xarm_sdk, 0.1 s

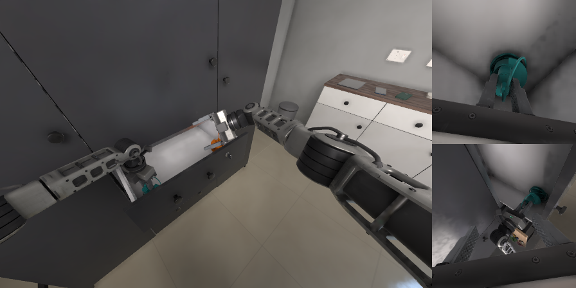R 574 108 256, -10 88 -46, -47 -45 -76, 94. L 445 327 76, 0 0 -100, -31 -95 0, 24. Base. Head 6 42. Camera 123 8 624, 74 7 -67, 10 -100 0
right.set_servo_cartesian([573.8, 108.3, 256.0, -121.1, 27.1, -9.0])
right.set_gripper_position(725)
left.set_servo_cartesian([444.9, 327.2, 75.9, 179.9, 0.2, -18.1])
left.set_gripper_position(182)
base.move(0.0, 0.0, 0.0)
head.move(5.6, 42.0)

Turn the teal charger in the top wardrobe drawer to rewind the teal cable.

right.set_servo_cartesian([574.0, 108.3, 255.9, -121.1, 27.2, -9.0])
left.set_servo_cartesian([447.7, 328.0, 74.9, 179.9, 0.2, -26.6])
left.set_gripper_position(102)
head.move(5.5, 42.0)
